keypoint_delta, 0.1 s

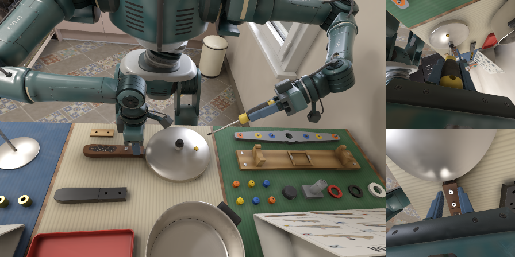R -95 544 388, 0 100 0, 8 0 -100, 31. L 216 393 412, -76 65 -7, -27 -41 -87, 31. Base. Camera 584, 10 75 65, 99 -13 0

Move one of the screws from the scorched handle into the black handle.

R500507500501500493500500506 L500500500509512527492487473 B500500500
